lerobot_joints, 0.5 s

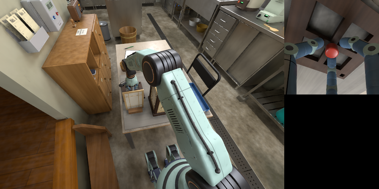R joints -12 47 71 -3 52 18, 577 131 43, -1 0 -100, 100 -7 -1, 33, tips 0 -24 146, 21 13 147, -22 13 147. Torso joints 167. Base. Camera 50 191 707, 56 -15 -81, -26 -97 0
{"j1.pos": -12.2, "j2.pos": 47.1, "j3.pos": 70.7, "j4.pos": -3.0, "j5.pos": 52.0, "j6.pos": 18.0, "grip.pos": 23, "thumb_x.pos": 0.0, "thumb_y.pos": -24.2, "thumb_z.pos": 146.1, "index_x.pos": 20.9, "index_y.pos": 12.5, "index_z.pos": 146.5, "middle_x.pos": -21.7, "middle_y.pos": 12.9, "middle_z.pos": 146.6, "t1.pos": 167.0, "forward.pos": 0.0, "left.pos": 0.0, "turn_left.pos": 0.0}

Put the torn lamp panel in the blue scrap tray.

{"j1.pos": -12.3, "j2.pos": 43.7, "j3.pos": 70.7, "j4.pos": -2.9, "j5.pos": 55.3, "j6.pos": 17.9, "grip.pos": 24, "thumb_x.pos": 0.0, "thumb_y.pos": -23.9, "thumb_z.pos": 146.2, "index_x.pos": 21.3, "index_y.pos": 12.6, "index_z.pos": 146.7, "middle_x.pos": -22.2, "middle_y.pos": 12.9, "middle_z.pos": 146.5, "t1.pos": 167.1, "forward.pos": 0.0, "left.pos": 0.1, "turn_left.pos": 0.0}
